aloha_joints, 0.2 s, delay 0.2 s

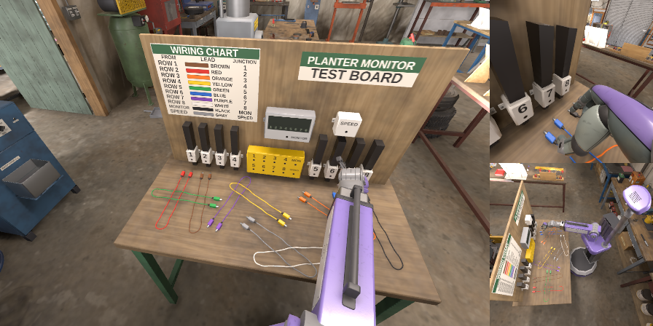R joints 35 85 28 -21 -45 74, 575 -395 989, 47 3 -88, 2 -100 -2, 27, tips 15 16 122, 15 80 123, 6 36 87, -9 32 79, -18 32 71. Torso joints 705. Base. Camera 38 154 1692, 73 -14 -67, -19 -98 0
[0.608, 1.485, 0.028, -0.372, -0.786, 1.283, 0.29, 0.015, 0.016, 0.122, 0.015, 0.080, 0.123, 0.006, 0.036, 0.087, -0.009, 0.032, 0.079, -0.018, 0.032, 0.071, 0.705, 0.000, 0.000, 0.000]

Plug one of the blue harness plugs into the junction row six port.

[0.509, 1.335, 0.035, -0.688, -0.761, 1.834, 0.22, 0.015, 0.017, 0.122, 0.015, 0.073, 0.123, 0.007, 0.037, 0.086, -0.009, 0.031, 0.078, -0.018, 0.033, 0.071, 0.706, 0.000, 0.000, 0.000]
